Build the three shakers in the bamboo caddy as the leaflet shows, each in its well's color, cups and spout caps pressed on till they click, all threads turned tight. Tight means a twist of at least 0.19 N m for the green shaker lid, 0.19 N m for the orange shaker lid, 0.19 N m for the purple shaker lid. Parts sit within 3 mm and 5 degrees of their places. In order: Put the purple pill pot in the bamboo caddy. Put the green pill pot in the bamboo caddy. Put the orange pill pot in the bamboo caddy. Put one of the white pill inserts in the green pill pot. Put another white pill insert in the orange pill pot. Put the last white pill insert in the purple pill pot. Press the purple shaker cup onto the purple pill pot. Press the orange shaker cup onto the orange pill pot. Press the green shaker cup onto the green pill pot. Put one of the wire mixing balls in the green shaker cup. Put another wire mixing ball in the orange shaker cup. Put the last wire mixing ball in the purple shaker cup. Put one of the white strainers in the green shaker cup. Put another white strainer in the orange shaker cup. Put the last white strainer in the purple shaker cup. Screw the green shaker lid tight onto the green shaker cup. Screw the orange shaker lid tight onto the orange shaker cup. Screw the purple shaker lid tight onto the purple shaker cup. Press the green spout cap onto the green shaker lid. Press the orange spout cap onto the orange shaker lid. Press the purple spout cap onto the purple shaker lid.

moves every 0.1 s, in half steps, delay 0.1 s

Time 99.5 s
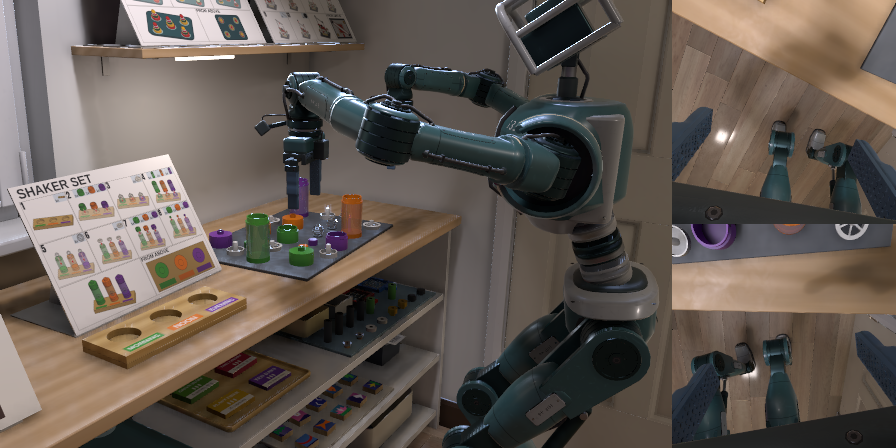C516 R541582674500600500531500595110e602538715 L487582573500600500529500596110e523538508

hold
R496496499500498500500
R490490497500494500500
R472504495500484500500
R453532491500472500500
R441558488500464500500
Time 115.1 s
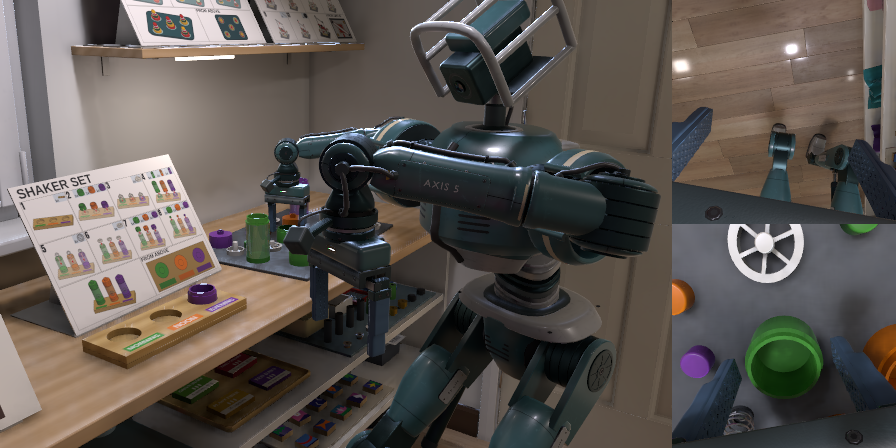C516 R470631679500600500406500534064e544566675 L508592442500600500441500581110e582548432

R500502500500500500460
R500502500500500500490
R500500500500500500490
R500500500500500500490
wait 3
R501482498
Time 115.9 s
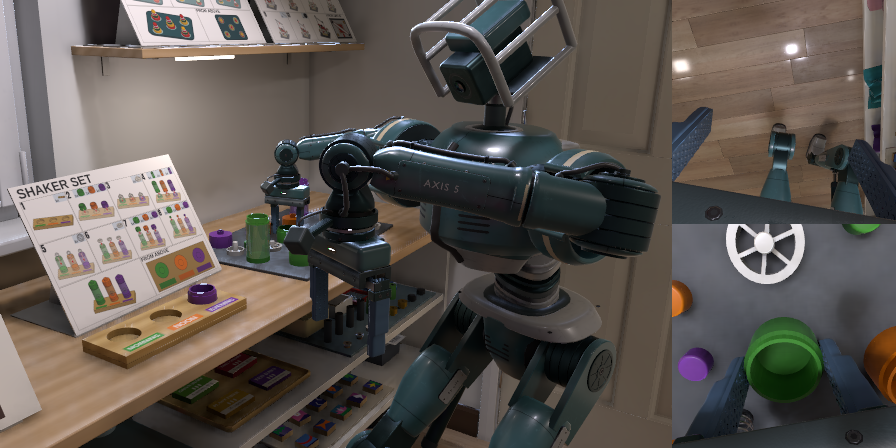C516 R470632679500600500406500534057e544566675 L508592442500600500441500581110e582548432

R498458493
R490432475
R480416453
R473410439e475484501
R473414432e462492502
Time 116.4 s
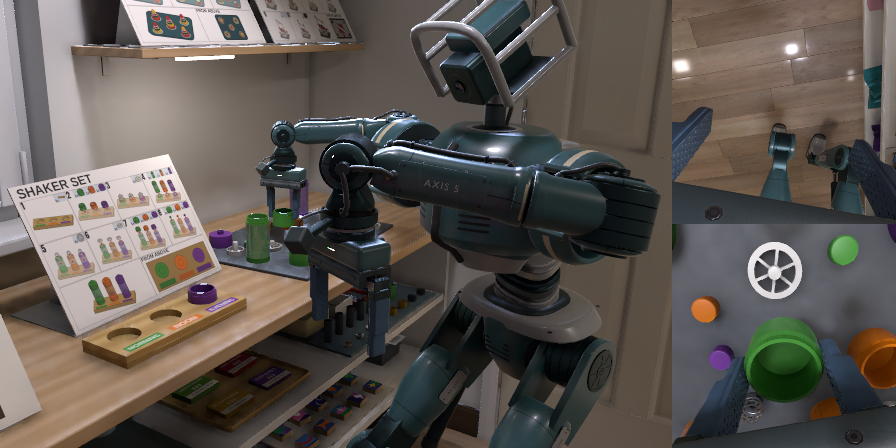C516 R467614671500600501406500534057e541561675 L508592442500600500441500581110e582549432

R471422426
R466430420
R464448411e443468495
R461464402
R458486395
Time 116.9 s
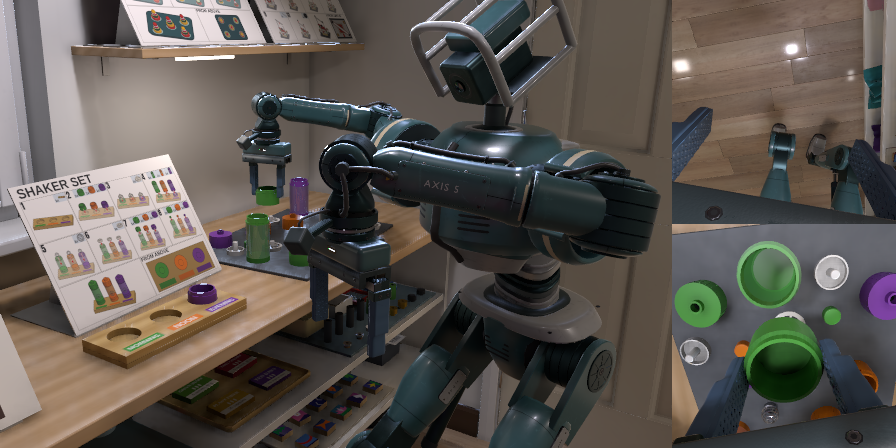C516 R458598648500600501406500534057e527556674 L508592442500600500441500581110e582549432

R456502395
R458512397
R458514395
R460516396
R460518398498500501500
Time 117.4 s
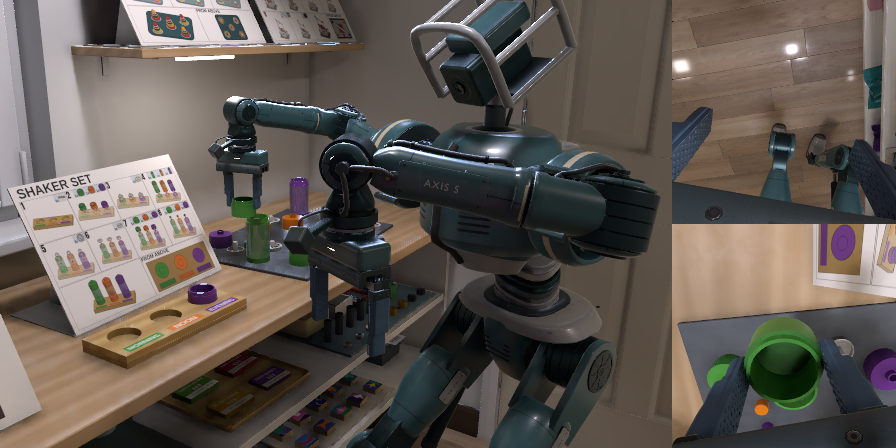C516 R447600620500600501406500533057e503560667 L508592442500600500441500581110e582549432

R458518397
R458518397
R458518395e411532432
R458518395e418526428
R458518397e428524422
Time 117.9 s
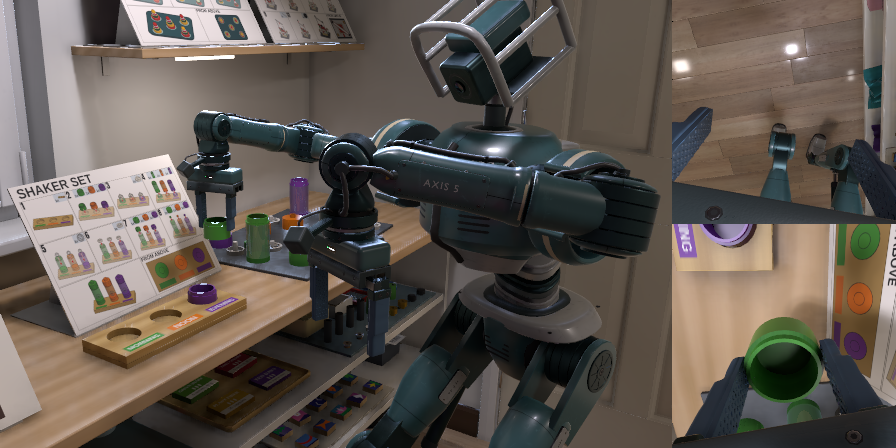C516 R436605593500600500406500534057e480568650 L508591442500600500441500581110e582548432

R458516397499498502500e434524415
R458518397e439518411
R458518395
R458516397
R458516397
